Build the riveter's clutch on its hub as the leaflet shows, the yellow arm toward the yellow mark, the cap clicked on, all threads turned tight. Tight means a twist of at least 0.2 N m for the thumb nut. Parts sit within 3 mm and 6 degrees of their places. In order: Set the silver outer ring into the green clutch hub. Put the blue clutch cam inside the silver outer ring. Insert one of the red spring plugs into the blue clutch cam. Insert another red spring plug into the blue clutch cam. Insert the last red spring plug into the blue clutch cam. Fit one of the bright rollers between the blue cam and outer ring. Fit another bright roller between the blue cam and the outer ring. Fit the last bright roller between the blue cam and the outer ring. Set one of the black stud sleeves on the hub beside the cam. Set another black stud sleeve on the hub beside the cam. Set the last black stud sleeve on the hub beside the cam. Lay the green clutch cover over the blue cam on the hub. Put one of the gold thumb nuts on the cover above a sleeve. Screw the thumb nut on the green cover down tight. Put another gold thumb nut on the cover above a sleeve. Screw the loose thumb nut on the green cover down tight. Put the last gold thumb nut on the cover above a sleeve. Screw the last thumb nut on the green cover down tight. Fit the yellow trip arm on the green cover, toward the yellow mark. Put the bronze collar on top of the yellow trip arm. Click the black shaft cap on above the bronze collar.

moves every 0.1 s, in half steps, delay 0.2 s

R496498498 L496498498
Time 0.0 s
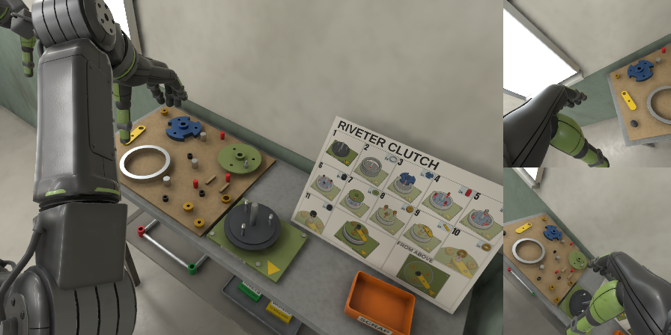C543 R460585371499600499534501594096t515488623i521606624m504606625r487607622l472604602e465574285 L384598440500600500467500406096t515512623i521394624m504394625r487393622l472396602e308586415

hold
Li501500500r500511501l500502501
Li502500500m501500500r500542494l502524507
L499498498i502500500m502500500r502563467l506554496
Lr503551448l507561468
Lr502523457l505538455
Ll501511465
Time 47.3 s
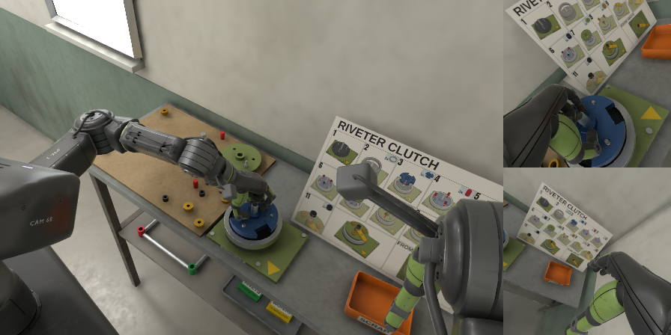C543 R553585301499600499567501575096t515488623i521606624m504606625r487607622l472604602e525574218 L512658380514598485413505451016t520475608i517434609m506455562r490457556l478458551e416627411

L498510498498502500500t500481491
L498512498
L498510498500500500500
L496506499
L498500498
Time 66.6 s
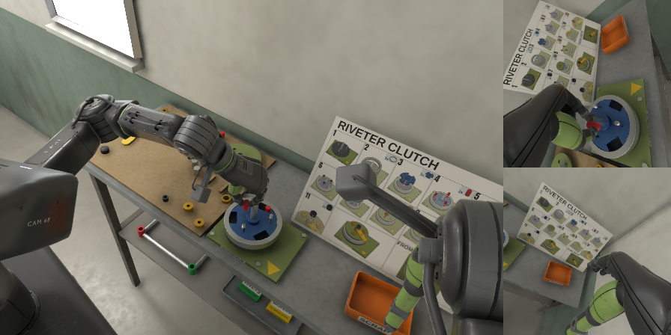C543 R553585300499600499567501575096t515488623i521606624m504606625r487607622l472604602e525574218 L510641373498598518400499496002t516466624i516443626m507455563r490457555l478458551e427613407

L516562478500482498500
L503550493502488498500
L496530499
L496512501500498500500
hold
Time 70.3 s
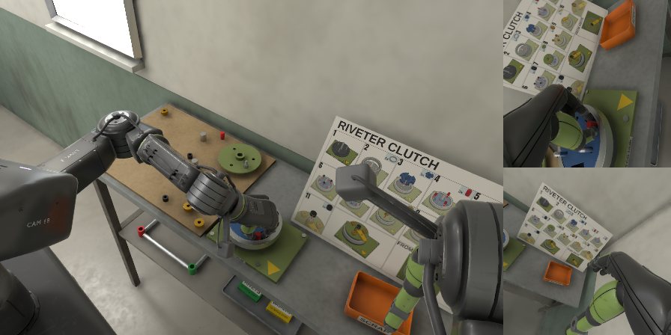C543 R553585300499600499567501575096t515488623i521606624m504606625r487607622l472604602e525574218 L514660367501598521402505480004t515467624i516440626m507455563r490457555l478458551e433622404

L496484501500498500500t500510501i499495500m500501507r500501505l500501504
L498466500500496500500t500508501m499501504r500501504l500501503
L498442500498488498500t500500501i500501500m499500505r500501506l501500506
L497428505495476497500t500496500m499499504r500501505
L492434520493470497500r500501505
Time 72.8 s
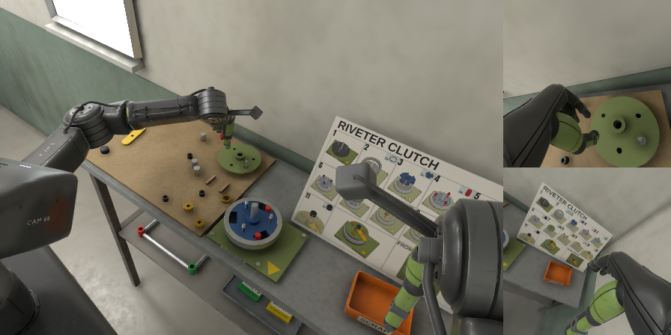C543 R553585301499600499567501575096t515488623i521606624m504606625r487607622l472604602e525574218 L490658451508600502500502400013t515473624i515433625m506456574r490460566l479461559e412624412

L477512568501466494500e518494496
L481510557501472494500e518492496
L485506544501478496500e522502495
L489502527502486498500e516502497
L495502513500492498500
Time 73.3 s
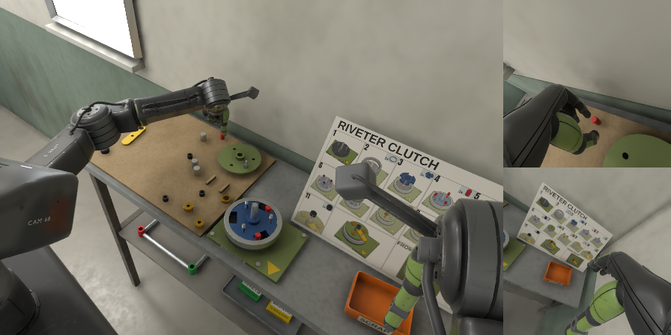C543 R553585301499600499567501575096t515488623i521606624m504606625r487607622l472604602e525574218 L486661468513599504528500404013t515473624i515433625m506456574r490460566l479461559e417624411

L497498505
hold
hold
L498506500502502500500
L498516502
L498526502502500500500
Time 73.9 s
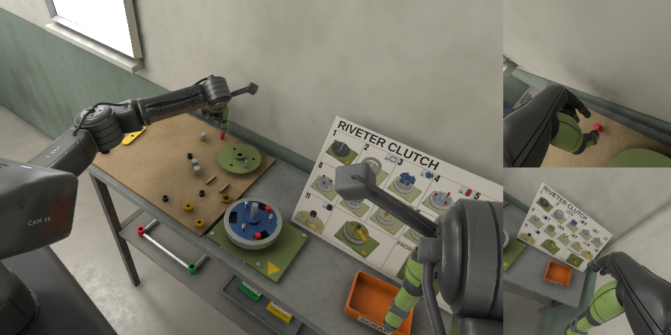C543 R553585301499600499567501575096t515488623i521606624m504606625r487607622l472604602e525574218 L485663470513599504531500405013t515473624i515433625m506456574r490460566l479461559e418624411

L500528502
L500520500
L498510500
L498504498
hold
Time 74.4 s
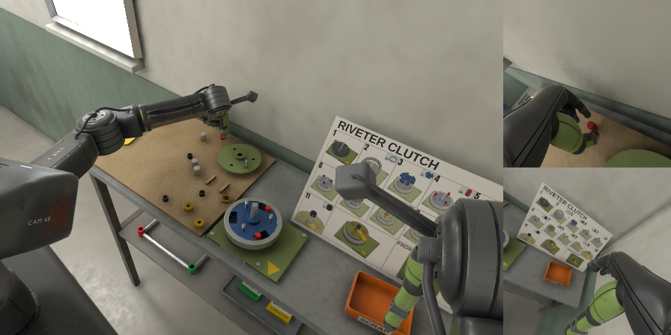C543 R553585301499600499567501575096t515488623i521606624m504606625r487607622l472604602e525574218 L486668471513599505531501405013t515473624i515433625m506456574r490460566l479461559e418627410

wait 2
L498498500t500495500i500504500
L498500500
Li500505500
Lt499496500i500505500
Lt499496500i500505500
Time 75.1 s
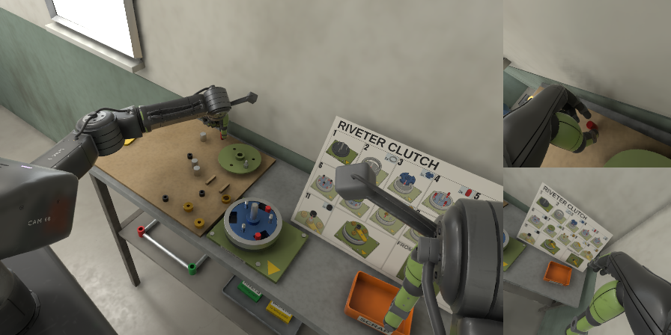C543 R553585301499600499567501575096t515488623i521606624m504606625r487607622l472604602e525574218 L486669471513599505531501405007t515468624i515437625m506456574r490460566l479461559e418628410

Lt500496500i501505500
Lt500499500i500502500
Lt501495498i501506498m500500499r500500499
Lt501489496i501510496m500500497r500500497l500500497
L498496498t502487495i502512495
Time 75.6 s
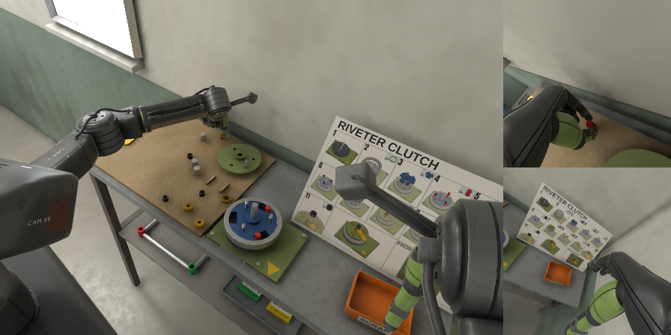C543 R553585301499600499567501575096t515488623i521606624m504606625r487607622l472604602e525574218 L486669471513599505531501405003t515467625i516441626m506456574r490460566l479461559e418628410

L498482498m500500497r500500497
L499468494500502500500t501489497i502510497m500500497r500500497l501499498
L502468469500506500500t500494499i501506499m500500497l501499498
L506474442500508500500t500495499i500505499m500500497r500500497l500500498
L510478420500510500500i501506498m500500497r500499498l500500498
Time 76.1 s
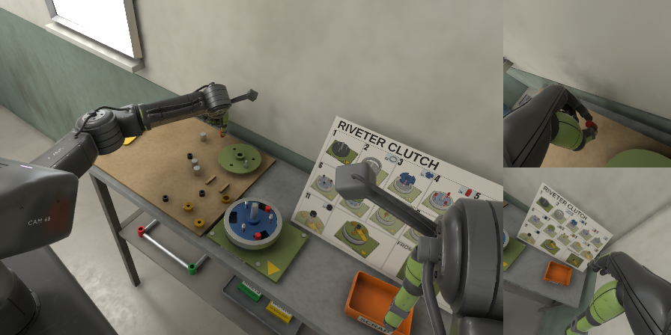C543 R553585301499600499567501575096t515488623i521606624m504606625r487607622l472604602e525574218 L486664468513599505529501404002t515465624i516441626m506456569r490460561l479460555e416626411

L511482408500512500500t501492498i501508497m500500497e478496505
L510486402498512500500t501491497i501509497m500500497r499499498l500499498e484494503
L512486401498512500500t501489497i501510497m500500497
L512486403498512500500t501488496i502511496r500499498
L514486401498512500500t501487496i502512496m500499498l500499499
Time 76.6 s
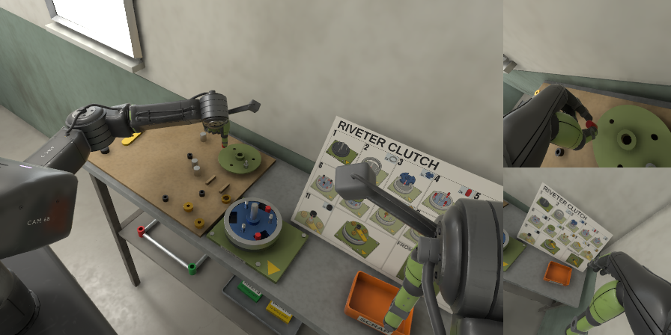C543 R553585301499600499567501575096t515488623i521606624m504606625r487607622l472604602e525574218 L489660446514599504520501402002t515466624i516442625m506456565r490459558l479459553e412625412

L514486401498512500500r500499499e518496496
L512486401498512500500r499499499e518470498
L512484401500512500500e520450496
L512484401500510500500e529438490
L512484401498510500500e534432485
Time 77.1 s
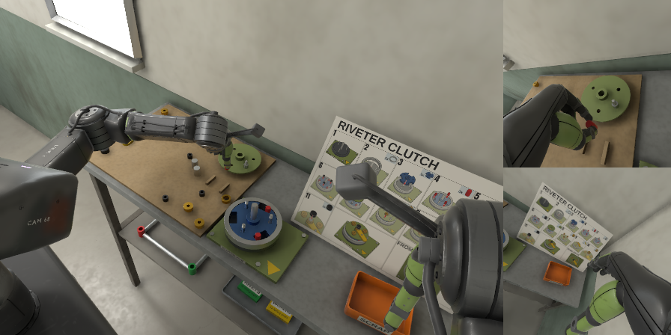C543 R553585301499600499567501575096t515488623i521606624m504606625r487607622l472604602e525574218 L493656416514599503507501400002t515465624i516442625m506455563r490457556l478458551e416620411

L511488404498512502500e533432481
L511482406498512500500e537426474
L509488408498512500500e540430467
L508498429498510500500e534458475
L503508454498508500500
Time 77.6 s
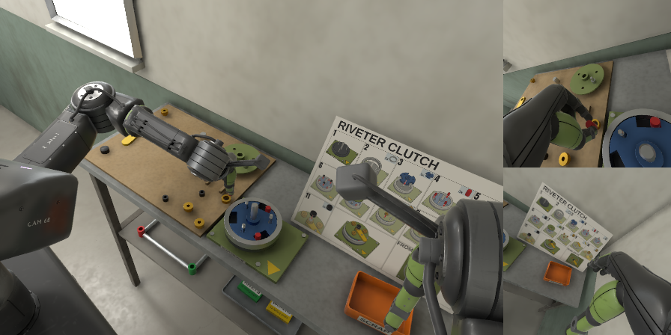C543 R553585300499600499567501575096t515488623i521606624m504606625r487607622l472604602e525574218 L497653392514599501498501400002t515465624i516442625m506455563r489457556l478458551e426601405

L500508480t502490497i502510496
L499506496t501494498i501506498
Lt501495499i501505499m500501501r500500501
Lm500501502l501501501
Lr500500502
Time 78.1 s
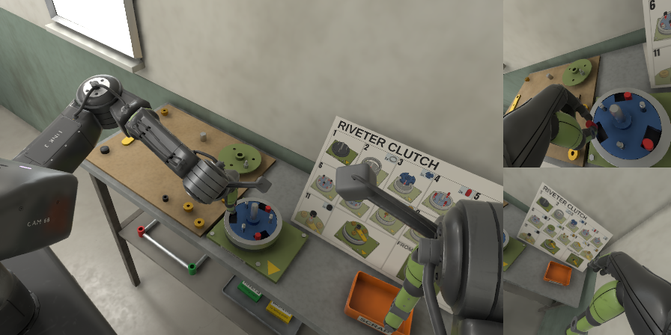C543 R553585301499600499567501575096t515488623i521606624m504606625r487607622l472604602e525574218 L498655384514599500493501400003t515466624i516441625m506455563r489457556l478458551e429600403

Li500506498m500500502l501501501
hold
L500498498504500501500e509490492
L502500498506500501500e512482487
L502502498506500501500e508482490
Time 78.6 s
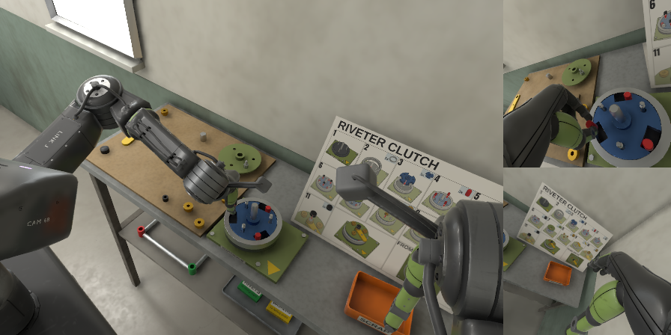C543 R553585301499600499567501575096t515488623i521606624m504606625r487607622l472604602e525574218 L498655384513599501493502400002t515466624i516441626m506455566r490458558l479459553e430599403

L500502500e506484491
L498504500
L498506500
L498510500
L498510500
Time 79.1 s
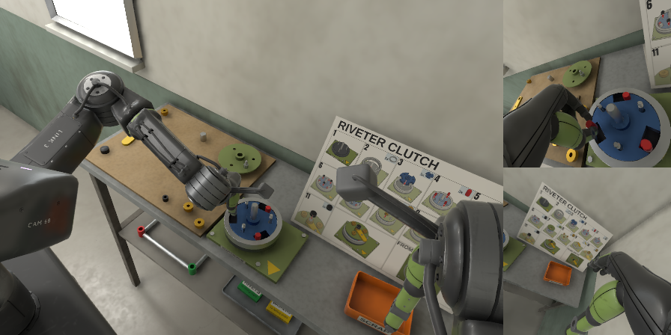C543 R553585300499600499567501575096t515488623i521606624m504606625r487607622l472604602e525574218 L499656383513599504493504400002t515466624i516441626m506455566r490458558l479459553e431597401

L498508500
L498508500
L498508500
L498508500
L498504502
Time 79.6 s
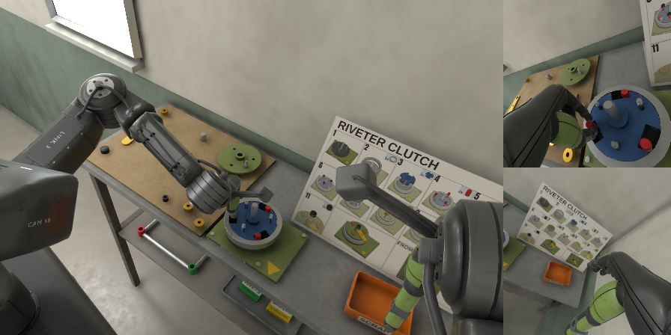C543 R553585300499600499567501575096t515488623i521606624m504606625r487607622l472604602e525574218 L499659384513599504493504400002t515466624i516441626m506455566r490458558l479459553e432598401

hold
L498498502
hold
hold
hold
L498498500
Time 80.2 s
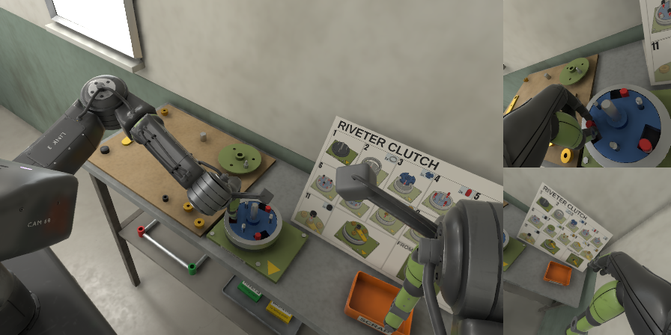C543 R553585300499600499567501575096t515488623i521606624m504606625r487607622l472604602e525574218 L500660384513599503493504400002t515466624i516441626m506455566r490458558l479459553e432599402

hold
hold
L498498500
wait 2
L498500500t500497499i501503499
Lt500499500i500501500
L498498500t500502500i500498500
Lt500504500i499495500
Lt500510500i499489500m500500502r500500502l500500502
L498496500m500499503l500501504
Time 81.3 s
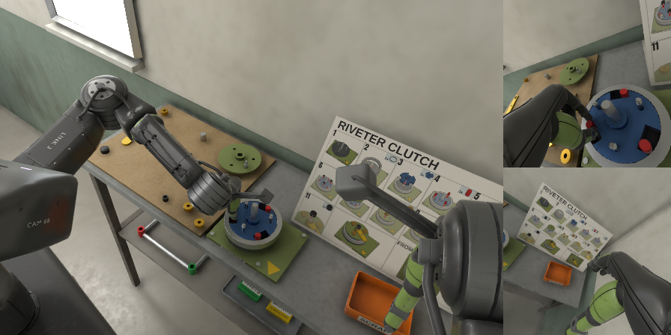C543 R553585300499600499567501575096t515488623i521606624m504606625r487607622l472604602e525574218 L500660384513599504493504400006t515468625i516439626m506455566r490458558l479459553e432599401

L498484500t500505500i500494500m500499504r500503504
L495472503500502502500i500499500m500500502r500502504l500500503
L482476522500512502500m500502505l500500502
L471488545500522502500r500500502
L458500564499528504500r500500502l501500501e413502534
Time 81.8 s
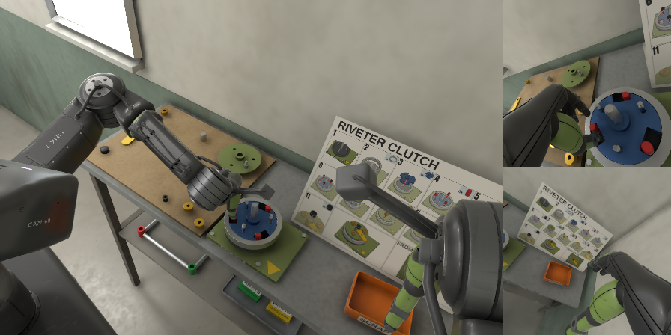C543 R553585300499600499567501575096t515488623i521606624m504606625r487607622l472604602e525574218 L498656387512599503487505401018t515476625i515430626m507456572r490460564l478460558e428597403

L454506573499530506500m500500502r500500502l501500501e405506532
L452506573499532504500e399516527
L452506573499532504500l500501501e398522521
L452508573501530506500e405522514
L454508571501530506500e411522506
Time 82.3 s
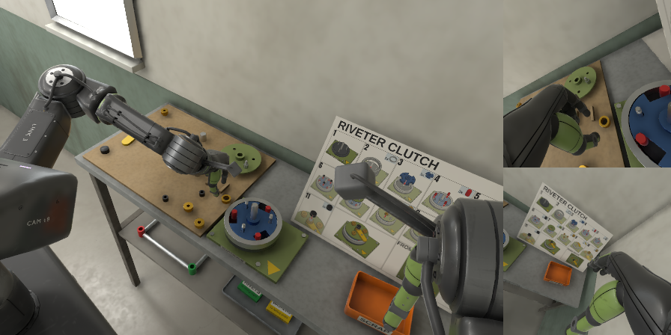C543 R553585301499600499567501575096t515488623i521606624m504606625r487607622l472604602e525574218 L486657405508600500461503408017t515476625i515430626m507457574r490460566l479460559e402600411

L456506571501532504500e418524501
L454506573503532504500e422522496
L454508571503530504500e433522494
L455506567501530504500e443518491
L463504557501526504500
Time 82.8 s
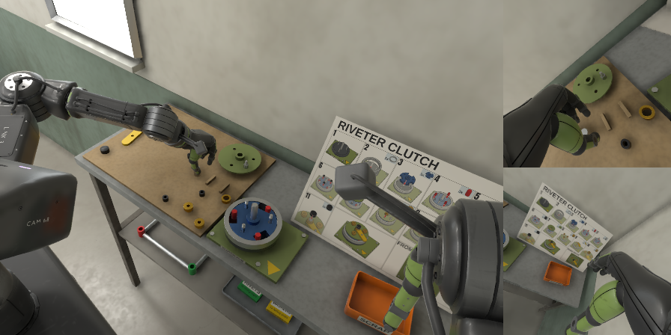C543 R553585301499600499567501575096t515488623i521606624m504606625r487607622l472604602e525574218 L474660425503600499436501423017t515476625i515430626m507457574r490460566l478461559e380607411

L473504545503520504500
L483502526502512502500
L490498512500506502500
L495498505
hold
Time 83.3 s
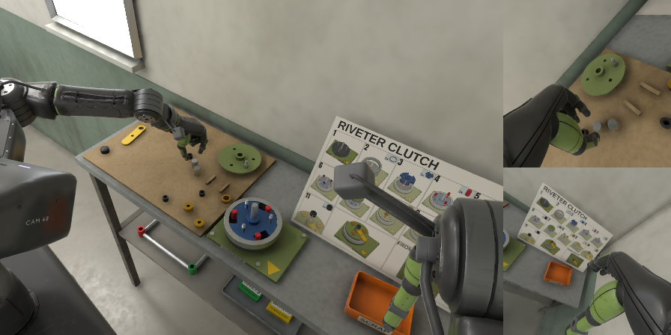C543 R553585301499600499567501575096t515488623i521606624m504606625r487607622l472604602e525574218 L467661436500600500424500435017t515476625i515430626m507457574r490460566l478461559e373609409

hold
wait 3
L502498498
hold
hold
hold
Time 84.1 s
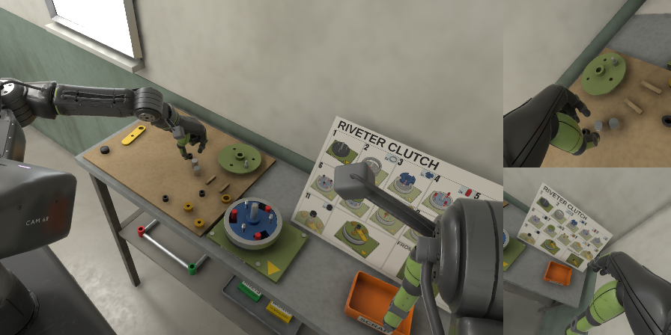C543 R553585301499600499567501575096t515488623i521606624m504606625r487607622l472604602e525574218 L467661436500600500424500435017t515476625i515430626m507457574r490460566l478461559e373609409

L502508498
L503518495500500498500
L503526495
L500530500
L500522500
L500512498
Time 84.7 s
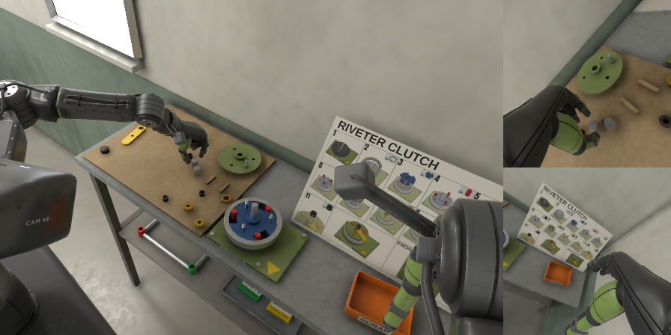C543 R553585301499600499567501575096t515488623i521606624m504606625r487607622l472604602e525574218 L468667435500600500424500435017t515476625i515430626m507457574r490460566l478461559e374611410

hold
hold
L500498500
hold
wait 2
L498500500t500494500i500506500
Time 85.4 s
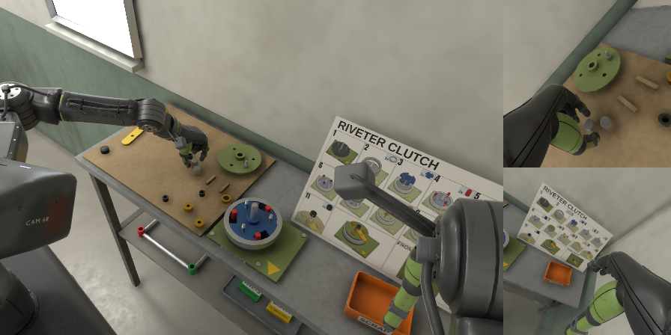C543 R553585301499600499567501575096t515488623i521606624m504606625r487607622l472604602e525574218 L468669435500600500424500435017t515476625i515431626m507457574r490460566l478461559e374612410

hold
Lt500494500i500507500
Lt500495500i501507500
Lt500495500i501507500
Lt500497499i501505499
Lt500490497i501511496m500500498r500500498l501500499
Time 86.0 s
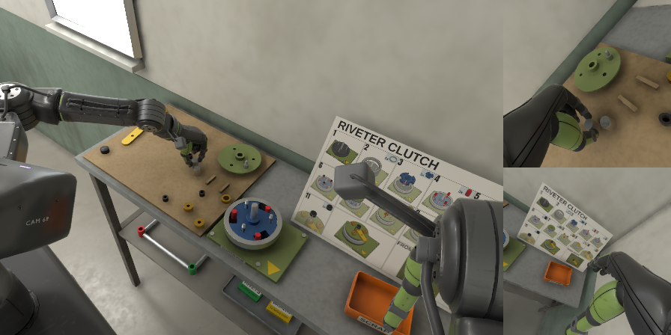C543 R553585301499600499567501575096t515488623i521606624m504606625r487607622l472604602e525574218 L468669435500600500424500435007t515470625i516438627m507457574r490460566l478461559e374612410

Lt501484494i502516493m500500497r500500497l501500497
Lt502481493i503517493m500500497
L498496500t502481494i503518494m500500497r500500497l501499497
L498482500m500500497r500500497
L502466498m500500497l501499498
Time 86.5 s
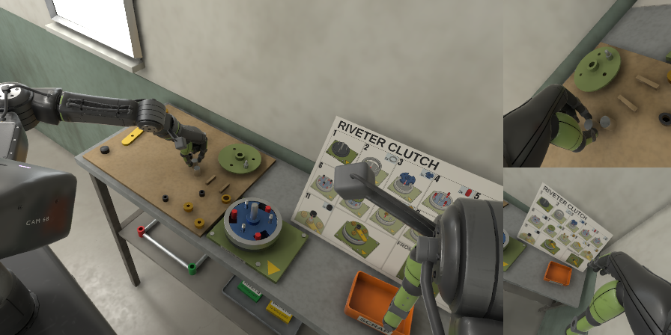C543 R553585301499600499567501575096t515488623i521606624m504606625r487607622l472604602e525574218 L468669435500600500424500435006t515468624i516440625m507456571r490460563l479461556e374612410

L514454487502502500500i503518493m500500497r500500497l500500498
L529448473502504500500e523472501
L548460455500504500500m500500497r500499497l500500498e544470505
L565478439498504500500e559476508
L572488432498504500500m500500497r500499498l500499498e569480508
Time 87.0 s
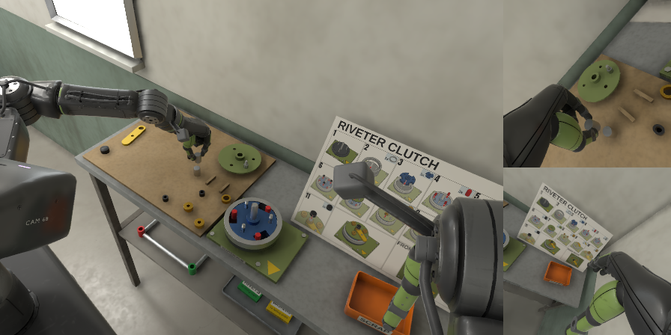C543 R553584301499600499567501575096t515488623i521606624m504606625r487607622l472604602e525574218 L474658430501600500423501436006t515469624i515440626m507456567r490460559l479460553e379607410

L574486431500506500500e570478504
L572486434
L570486434500504500500m500499498r500499499l500499499
L570486434500506498500
L570488434500506498500e577480486
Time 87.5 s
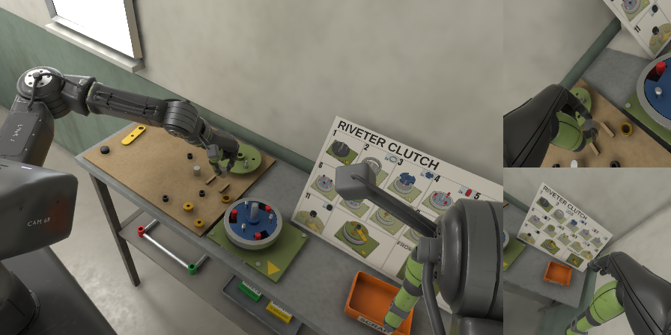C543 R553585301499600499567501575096t515488623i521606624m504606625r487607622l472604602e525574218 L495655412500600500420500440006t515469624i515440626m507456564r490459557l478459551e400601411

L568488435500506498500r499498500
L567486437500506498500
L554488448500504500500
L539490461500502500500
L520494479
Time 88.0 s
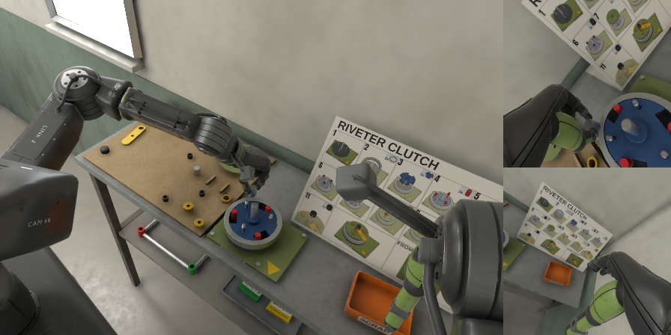C543 R553585300499600499567501575096t515488623i521606624m504606625r487607622l472604602e525574218 L514652395500600500417500444006t515469624i515440626m507455563r490457556l478458551e420598406

L505496493
L498496498
L498496498
hold
hold
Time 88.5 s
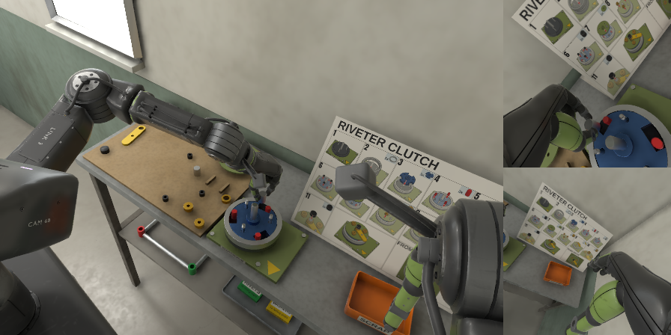C543 R553585301499600499567501575096t515488623i521606624m504606625r487607622l472604602e525574218 L517652392501600499417500444006t515469624i515440626m507455563r489457556l478458551e424598405

hold
hold
L494498501
L495498503
hold
hold
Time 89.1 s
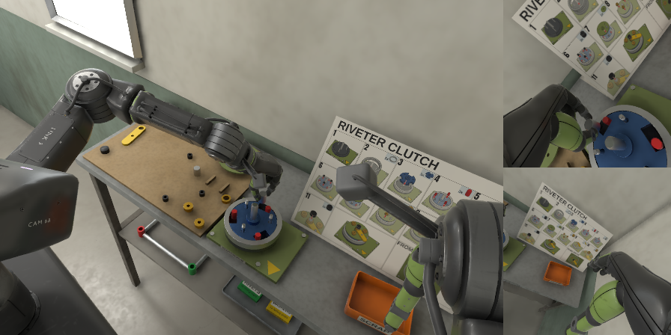C543 R553585300499600499567501575096t515488623i521606624m504606625r487607622l472604602e525574218 L516652392501600499417500444006t515469624i515440626m507455563r489457556l478458551e423598405

L496496499
Lt503482494i503517494
L497498496
L499500494502500498500
L501504494
L499506496
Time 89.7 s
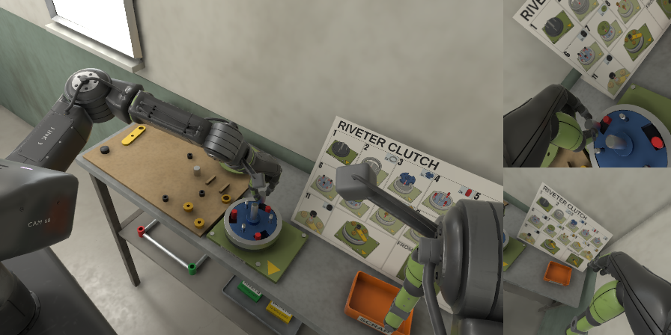C543 R553585300499600499567501575096t515488623i521606624m504606625r487607622l472604602e525574218 L517652391502600500417501444006t516469624i516440626m507455563r489457556l478458551e423598405

L498506498
L498506500
L498508500
L500508498
L499506496
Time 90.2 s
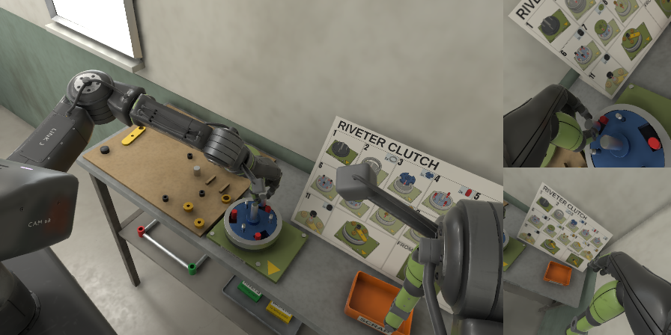C543 R553585301499600499567501575096t515488623i521606624m504606625r487607622l472604602e525574218 L517655391501600500417501444006t516469624i516440626m507455563r489457556l478458551e424599405

L500506498e502500500
L498508500e502498500
L498508500
L496508499
L498498500
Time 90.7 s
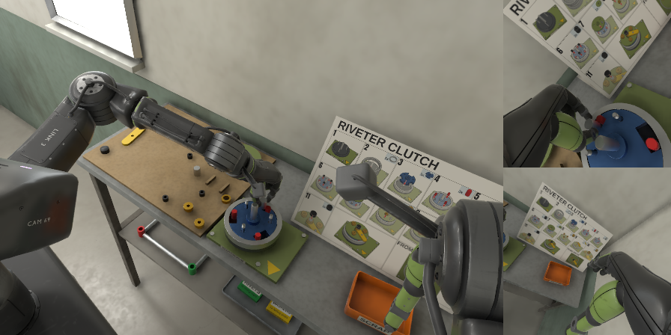C543 R553585300499600499567501575096t515488623i521606624m504606625r487607622l472604602e525574218 L517656391502600500417502444006t516468624i516440626m507455563r489457556l478458551e425599405

L498496500
hold
hold
hold
hold
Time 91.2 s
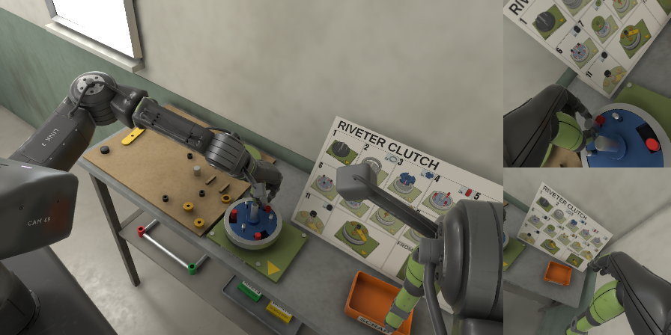C543 R553585301499600499567501575096t515488623i521606624m504606625r487607622l472604602e525574218 L517657391501600500417501444006t516468624i516439626m507455563r489457556l478458551e425599405

hold
L496494499
L496490499
hold
L498494500
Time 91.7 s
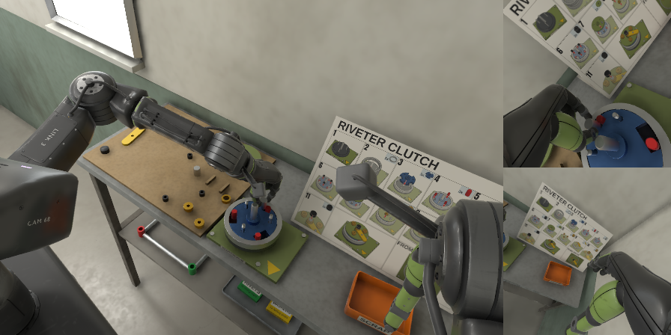C543 R553585301499600499567501575096t515488623i521606624m504606625r487607622l472604602e525574218 L517656390502600500417501444006t516468624i516439626m507455563r489457556l478458551e425599405

hold
hold
hold
L496498501
L495498503
L495500503
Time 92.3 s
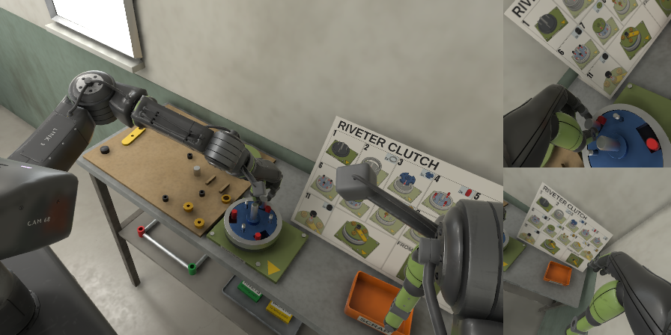C543 R553585300499600499567501575096t515488623i521606624m504606625r487607622l472604602e525574218 L517655391502600500417501444006t516468624i516439626m507455563r489457556l478458551e425599405

L498504500
L500506498
L500506498
L498508498
L496508499i503519493
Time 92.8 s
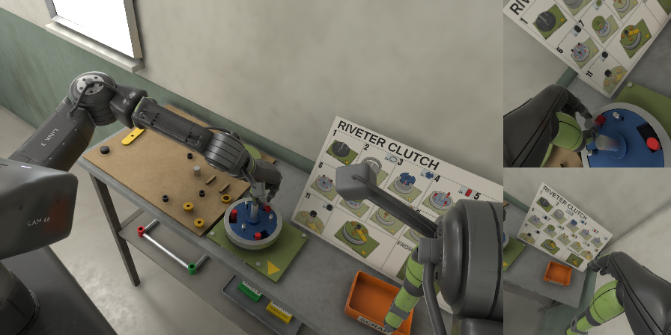C543 R553585300499600499567501575096t515488623i521606624m504606625r487607622l472604602e525574218 L517657391502600500417501444006t516468624i516439626m507455563r489457556l478458551e425600405

L496508499
L498508498
L498506498
hold
hold
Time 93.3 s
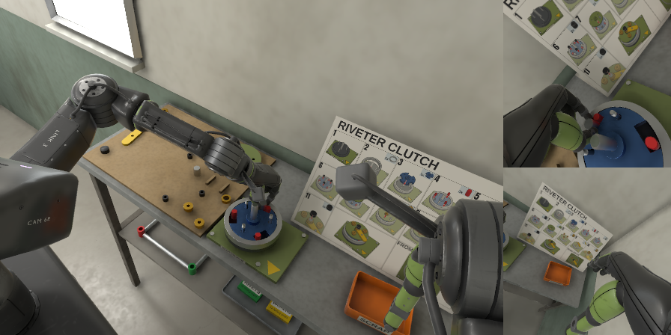C543 R553585300499600499567501575096t515488623i521606624m504606625r487607622l472604602e525574218 L517660391502600500417502444006t516468624i515439626m507455563r489457556l478458551e425601405

Lt501490498i502511497
Lt500499500i500501500
Lt500502500i500498500
L498498500t500504500i499496500
L498484500t500508499i499491499m500500502r500501502l500501501
L494466501500502500500i500491499m500501505r500502503l500501504
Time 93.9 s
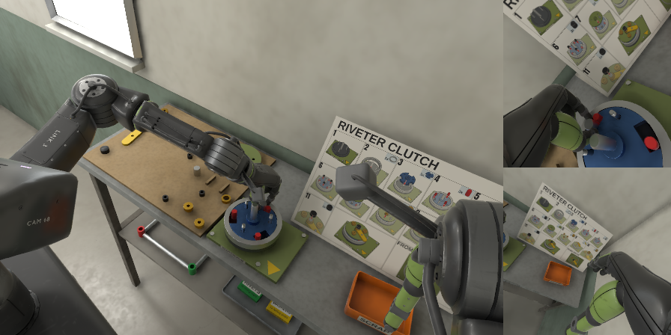C543 R553585300499600499567501575096t515488623i521606624m504606625r487607622l472604602e525574218 L517659391502600500417501444009t516470625i515437626m507455563r489457556l478458551e425601405

L479450508502506500500t499503500i500495500m500501504r500502506l500501503
L460450514502508500500i500499500m499501507l501501505
L433476522500508500500i500501500m499500506r500500504e430488517
L410504531498510502500t500499500m500500503r500500502l500500503e407502524
L401516537498510502500i500501500m500500502r500500502l500500502e397520524
